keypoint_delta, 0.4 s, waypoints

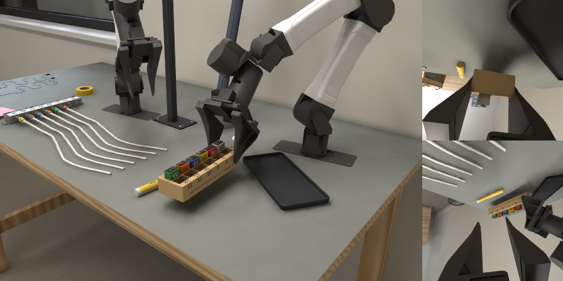R -159 266 887, 28 73 -62, 92 -2 40, 45. L 29 374 780, -41 71 -58, 79 -3 -61, 62. Camera 429, 0 40 92, 100 0 0

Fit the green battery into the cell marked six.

R500499500504501502496501498 L496521483511499502518496476
